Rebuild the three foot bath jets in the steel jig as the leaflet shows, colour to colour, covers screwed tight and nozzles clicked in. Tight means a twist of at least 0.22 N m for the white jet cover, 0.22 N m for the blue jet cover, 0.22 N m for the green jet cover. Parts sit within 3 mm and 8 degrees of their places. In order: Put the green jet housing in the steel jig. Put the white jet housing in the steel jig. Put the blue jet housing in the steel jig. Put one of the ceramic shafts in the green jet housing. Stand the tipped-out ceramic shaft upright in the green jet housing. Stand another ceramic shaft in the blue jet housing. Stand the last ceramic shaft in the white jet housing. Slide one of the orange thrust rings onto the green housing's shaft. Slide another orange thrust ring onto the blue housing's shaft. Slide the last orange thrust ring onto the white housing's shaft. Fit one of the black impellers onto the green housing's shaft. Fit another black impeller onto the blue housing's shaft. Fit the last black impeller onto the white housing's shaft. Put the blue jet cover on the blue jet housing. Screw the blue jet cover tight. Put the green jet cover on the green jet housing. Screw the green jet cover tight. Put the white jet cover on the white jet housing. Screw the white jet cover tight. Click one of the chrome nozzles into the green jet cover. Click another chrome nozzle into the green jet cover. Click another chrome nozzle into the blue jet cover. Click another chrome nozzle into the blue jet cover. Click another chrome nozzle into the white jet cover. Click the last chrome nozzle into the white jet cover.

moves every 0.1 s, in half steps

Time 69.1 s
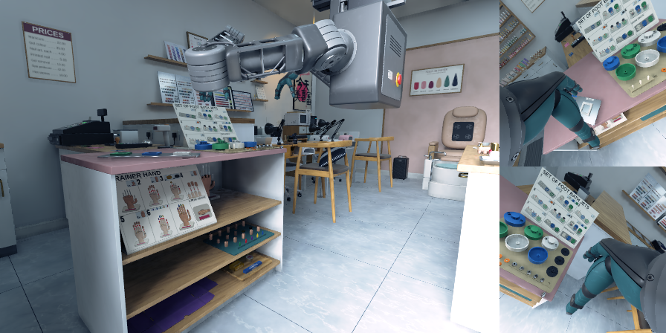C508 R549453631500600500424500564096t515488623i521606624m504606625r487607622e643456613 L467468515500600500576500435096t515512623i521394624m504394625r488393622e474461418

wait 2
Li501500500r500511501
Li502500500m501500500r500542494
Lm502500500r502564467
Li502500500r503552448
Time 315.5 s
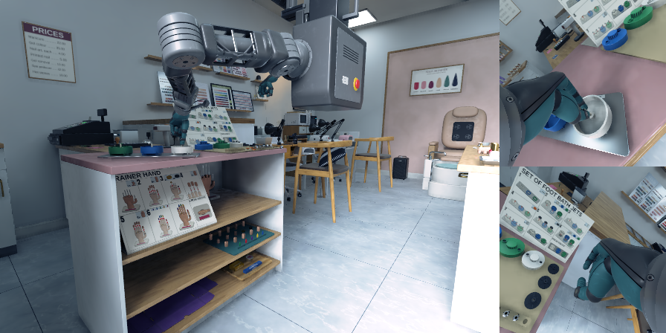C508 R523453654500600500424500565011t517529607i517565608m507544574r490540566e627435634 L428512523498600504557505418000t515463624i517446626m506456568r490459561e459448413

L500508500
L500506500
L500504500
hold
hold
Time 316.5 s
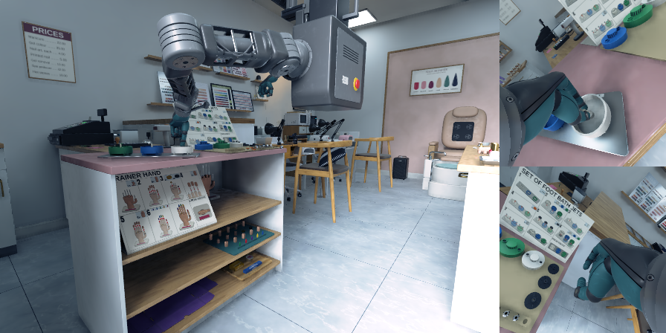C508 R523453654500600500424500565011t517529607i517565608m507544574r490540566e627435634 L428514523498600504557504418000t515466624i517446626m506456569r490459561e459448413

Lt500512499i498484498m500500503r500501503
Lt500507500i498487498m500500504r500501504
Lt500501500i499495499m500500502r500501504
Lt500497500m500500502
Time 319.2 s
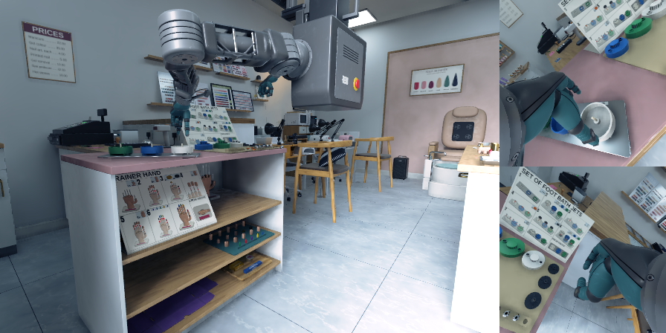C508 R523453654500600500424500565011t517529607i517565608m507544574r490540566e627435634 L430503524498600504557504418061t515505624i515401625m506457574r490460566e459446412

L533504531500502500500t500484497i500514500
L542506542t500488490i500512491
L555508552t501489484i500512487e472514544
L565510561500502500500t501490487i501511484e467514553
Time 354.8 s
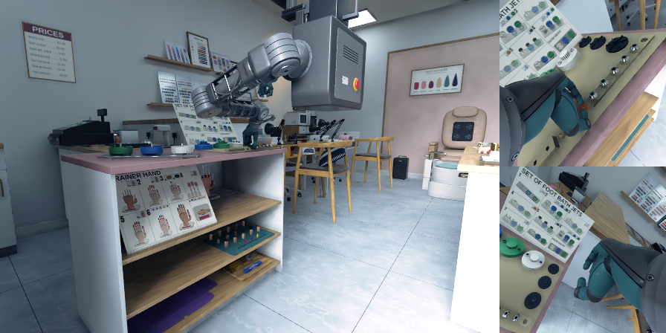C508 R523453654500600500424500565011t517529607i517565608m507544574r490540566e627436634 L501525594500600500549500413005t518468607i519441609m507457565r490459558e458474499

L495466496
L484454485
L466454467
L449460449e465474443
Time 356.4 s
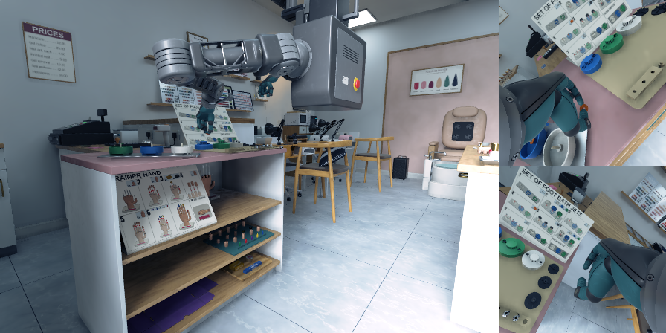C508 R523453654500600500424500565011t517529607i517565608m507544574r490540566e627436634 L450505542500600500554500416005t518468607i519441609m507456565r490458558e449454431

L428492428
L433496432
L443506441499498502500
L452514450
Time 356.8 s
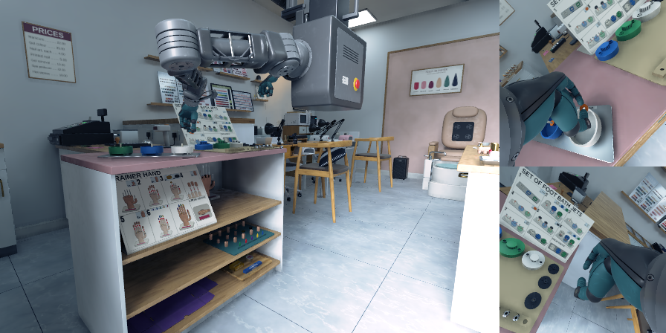C508 R523453654500600500424500565011t517529607i517565608m507544574r490540566e627436634 L435505527500600500556500417005t518468607i519441609m507456565r490458558e456449417

L465522464
L479530479
L490532491
L497524497
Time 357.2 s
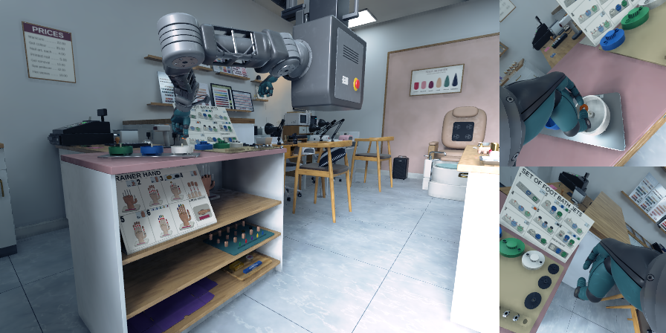C508 R523453654500600500424500565011t517529607i517565608m507544574r490540566e627436634 L430510522500600500556500417005t518468607i519441609m507456565r490458558e459448413

L500514500
L500506500
hold
hold
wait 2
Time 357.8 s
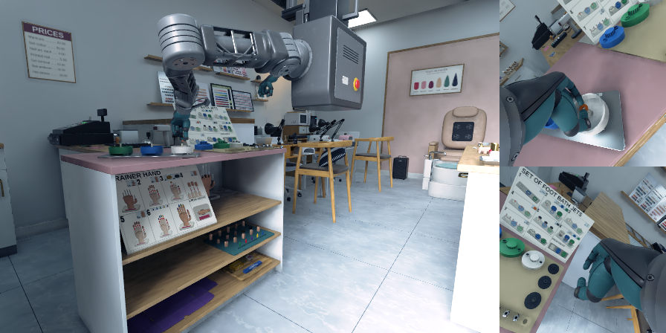C508 R523453654500600500424500565011t517529607i517565608m507544574r490540566e627436634 L430512522500600500556500417005t518468607i519441609m507456565r490458558e459449413

L496504501507500490500
L490506499515500479500
L488506498514500481500
L491506502509500490500
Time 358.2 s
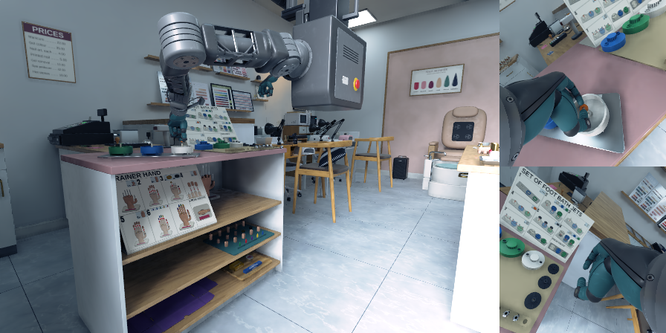C508 R523453654500600500424500565011t517529607i517565608m507544574r490540566e627436634 L428513522510599508556501417005t518468607i519441609m507456565r490458558e460448412

L496506501506500495500
hold
hold
hold
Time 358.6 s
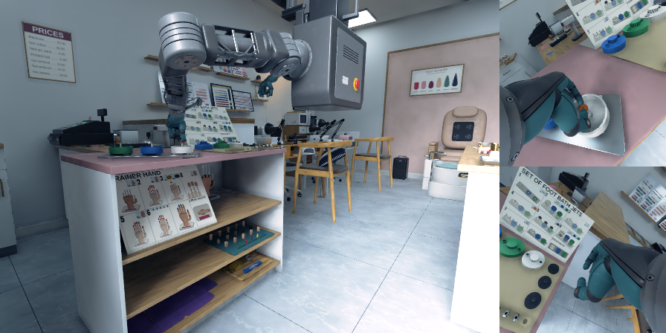C508 R523453654500600500424500565011t517529607i517565608m507544574r490540566e627436634 L428514522512599510556501417005t518468607i519441609m507456565r490458558e460448412

hold
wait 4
L499502502
L499504502
L498504501
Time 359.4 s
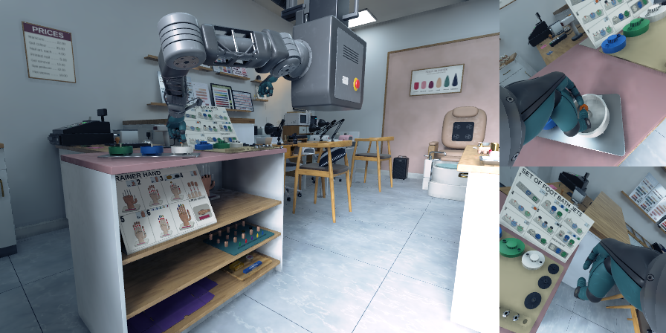C508 R523453654500600500424500565011t517529607i517565608m507544574r490540566e627436634 L428514523512599510556501417005t518468607i519441609m507456565r490458558e460448412

L498504501
L500504500
L500504500
L500506500
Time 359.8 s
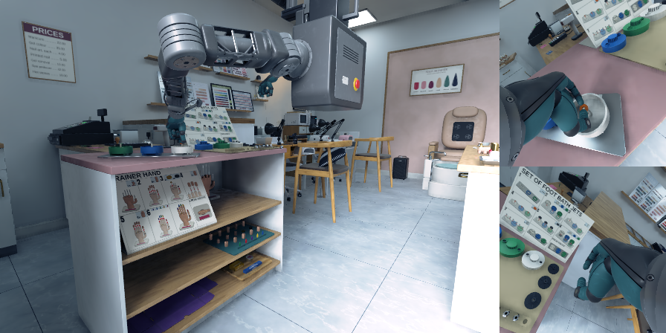C508 R523453654500600500424500565011t517529607i517565608m507544574r490540566e627436634 L428515523512599510556501417005t518468607i519441609m507456565r490458558e459449413

L500508500
L500508500
L500508500
L500508500
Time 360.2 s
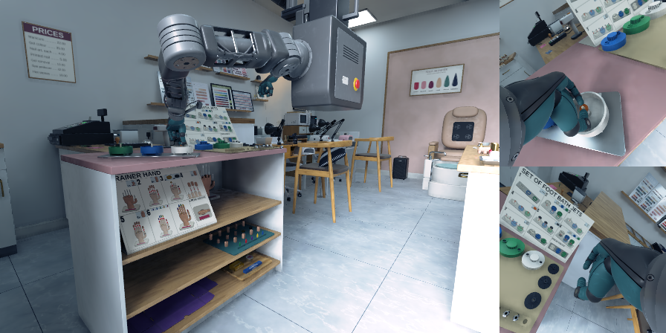C508 R523453654500600500424500565011t517529607i517565608m507544574r490540566e627436634 L428517523512599510556501417005t518468607i519441609m507456565r490458558e459449413

L500508500
L500508500
L500508500
hold
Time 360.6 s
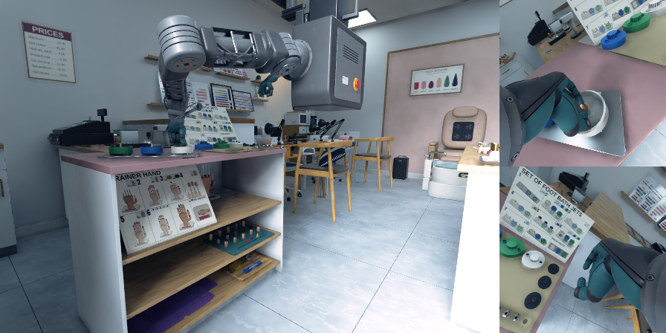C508 R523453654500600500424500565011t517529607i517565608m507544574r490540566e627436634 L428519523512599510556501417005t518468607i519441609m507456565r490458558e459450413

hold
hold
Lt500499499i500503498
Lt500500499i500501500
Lt500502500i500498500
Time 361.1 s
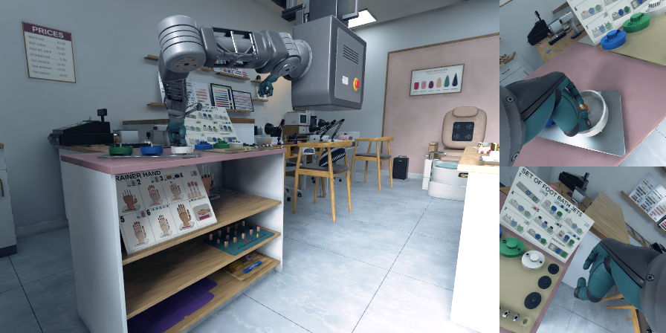C508 R523453654500600500424500565011t517529607i517565608m507544574r490540566e627436634 L428519523512599510556501417005t518469606i519441609m507456565r490458558e459450413

Lt500505501i500495500
Lt499508500i499490499m500500502r500501502
Lt500504500m500501505r500501505
Lt499502499m500500506r500501506
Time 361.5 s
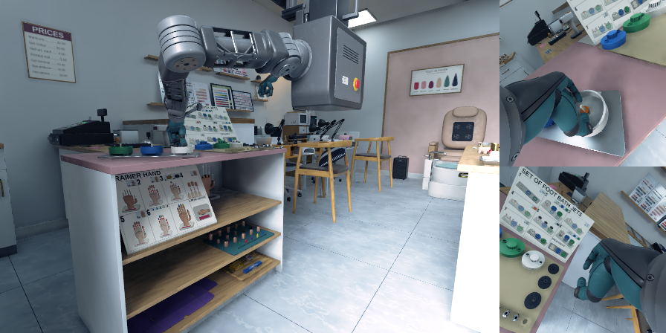C508 R523453654500600500424500565011t517529607i517565608m507544574r490540566e627436634 L428519523512599510556501417016t518475606i518432608m507456568r490459561e459450413

Li499499500m500500506r500501505
Lt499500500m500500505r500501504
hold
L500492500t500499500
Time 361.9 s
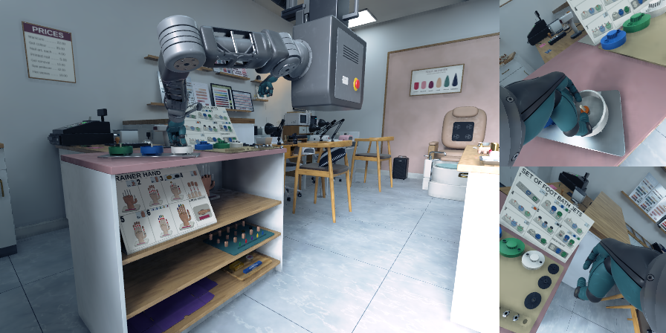C508 R523453654500600500424500565011t517529607i517565608m507544574r490540566e627436634 L428519523512599510556501417016t517475606i517432608m507456574r490460566e459450413

L500480500
L500468500
L500460500
L500460500
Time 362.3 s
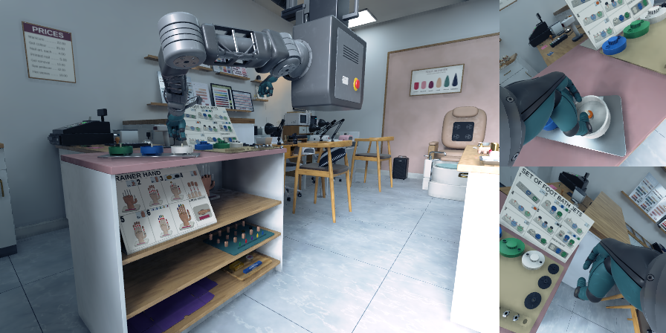C508 R523453654500600500424500565011t517529607i517565608m507544574r490540566e627436634 L428511523512599510556501417015t517474606i517432608m507456574r490460566e460448412

L500466500
L500478500
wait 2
L500500500
hold
Lt501501502i500499502
Lt501506509i498492510
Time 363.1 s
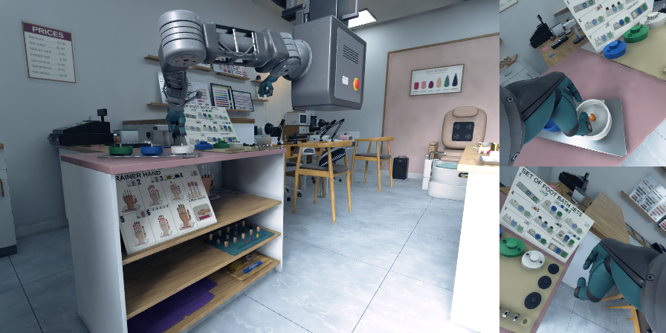C508 R523453654500600500424500565011t517529607i517565608m507544574r490540566e627436634 L428508523512599510556501417015t517474606i517432608m507456574r490460566e460447411

Lt501519517i498478517
Lt500529516i498470514
Lt500531508i500475506
Lt498520501
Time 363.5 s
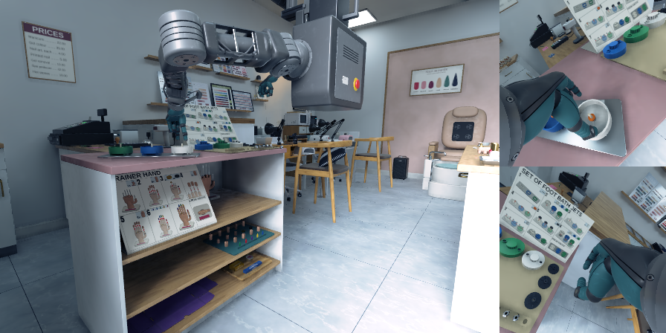C508 R523453654500600500424500565011t517529607i517565608m507544574r490540566e627436634 L428508523512599510556501417059t518502625i514400625m507456574r490460566e460447411

Lt498509498i501494498
Lt497503499
hold
L500492500t499486501i500511500
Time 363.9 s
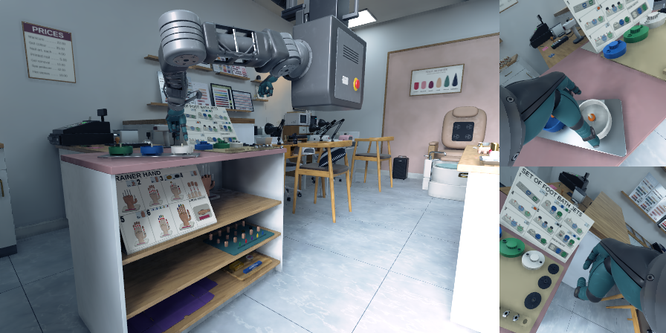C508 R523453654500600500424500565011t517529607i517565608m507544574r490540566e627436634 L428508523512599510556501417069t515511623i515398625m507456574r490460566e460447411

L500480500t500487501
L500464500t500487500i500511500
L501448502t500490500i500510500
L508442521498502501500t500487500i500513500
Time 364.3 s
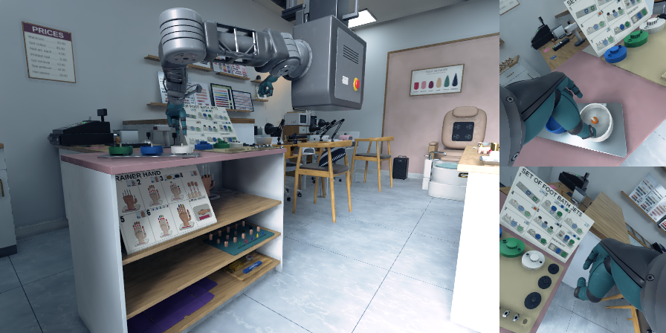C508 R523453654500600500424500565011t517529607i517565608m507544574r490540566e627436634 L428502523512599510556501417049t515497624i515410625m507456574r490460566e460446411

L522446551497504503500t500486500i500512500e471498535
L532464572498506506500t500489500i500511500e462506556
L536482582498508506500t500491500i500511500e459514567
L537498578496508505500t500491500i500505500e461516568
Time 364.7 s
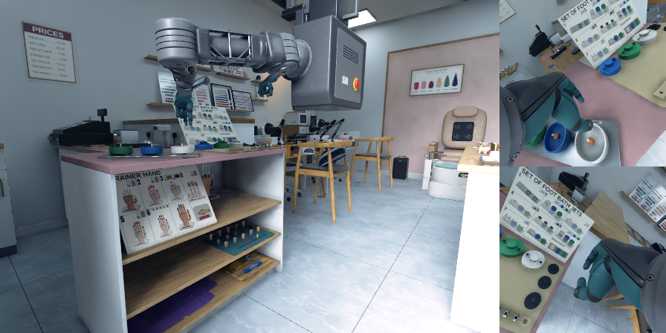C508 R523453654500600500424500565011t517529607i517565608m507544574r490540566e627435634 L434492536509599507553502415025t515482624i515427626m507456574r490460566e453447422

L532504572498506506500t500497500i500502500
R500500500 L526506560499504504500t500498499i500506499m500500499r500500499
L522506551499504502500t500498500i499503500m499500500r500499500
L518508539t500497499i500503499
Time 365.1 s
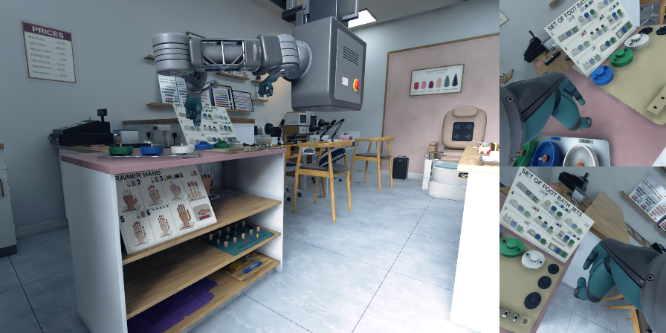C508 R523453654500600500424500565011t517529607i517565608m507544574r490540566e627436634 L439493549506600506550502413018t515477624i515432625m507456573r490460565e447450435

L514506529499502502500t500498500i500499500r500500501
L509504517t500498500i500503500r499500500
Lt500502501i500498501
Lt500497500i500503500r500500499
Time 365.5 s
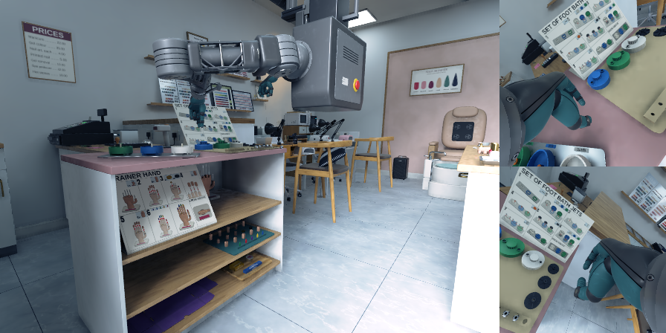C508 R523453654500600500424500565011t517529607i517565608m507544574r490540566e627436634 L442494554505600505548502412015t515475624i515433625m506456574r490460566e446451439

L498500499t500500501i500499500r501500500
Lt500499500
R500496500e502492499 L499496502t500501500r500500501e500496500
R500488500e502482499 L500488500e500488500
